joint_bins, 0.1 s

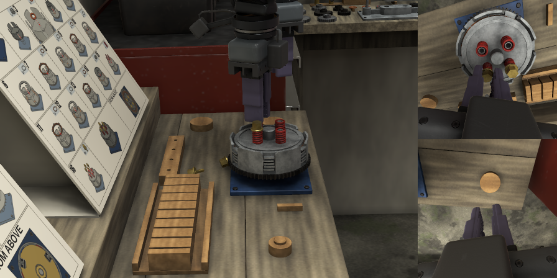R joints -20 3 -10 107 7 -87 -11, 309 -201 120, 0 0 -100, 26 -97 0, 17. L joints 33 5 -67 69 -73 -56 -73, 357 -20 106, 0 0 -100, 43 91 0, 16. Torso joints 786. Base. Camera 374 922 468, 6 -92 -40, -100 -4 -5

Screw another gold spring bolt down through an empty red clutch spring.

128 128 128 128 128 128 128 45 127 128 129 128 128 127 131 73 128 128 128 128
